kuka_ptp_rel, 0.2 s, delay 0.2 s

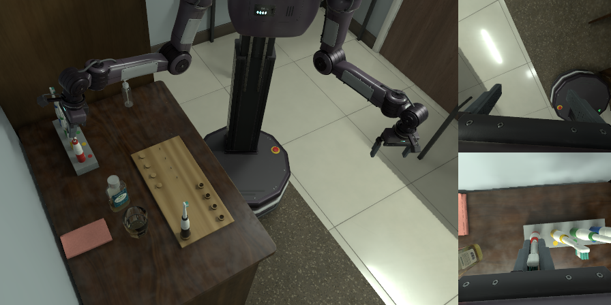R joints 8 14 55 90 -11 -91 15, 359 -646 190, 13 -24 -96, -87 -49 1, 11. L joints 0 0 37 96 1 -97 -38, 375 457 106, 0 0 -100, 0 -100 0, 110. Torso joints 843. Base. Camera 1217 -239 1256, -59 8 -80, 4 100 7

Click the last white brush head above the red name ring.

R: PTP_REL {A1 -0.09, A2 -0.03, A3 -0.17, A4 -0.22, A5 0.08, A6 0.30, A7 0.11}
R: GRIP(0.5)
